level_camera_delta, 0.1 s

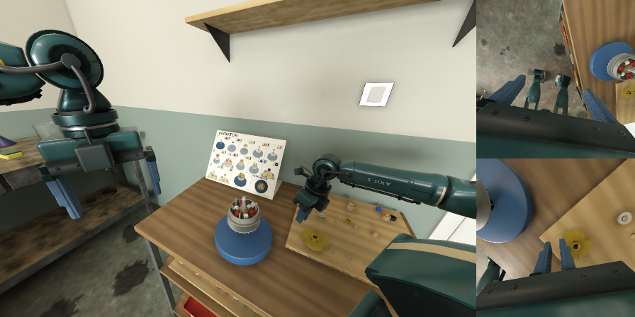R 216 408 404, -13 99 9, 84 6 54, 16. L -214 185 231, 0 100 0, 87 0 50, 110. Base. Head -30 25. Camera 517, 0 42 91, 100 0 0

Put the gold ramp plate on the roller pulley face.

R544524491503458504500 L500500500 B500500500 E500500
